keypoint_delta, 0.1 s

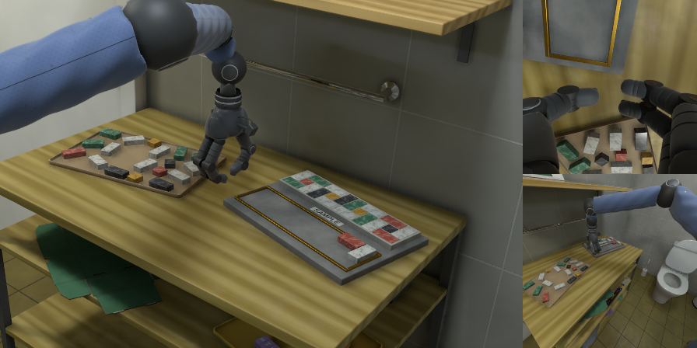R -47 728 1453, 0 100 0, -71 0 -70, 25, tips 0 -25 159, 15 23 160, -15 23 160. Base. Camera 793, 2 44 90, 100 -5 0

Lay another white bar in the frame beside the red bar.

R458500533500500503495499496t500500500i500500500m500500500 B500500500
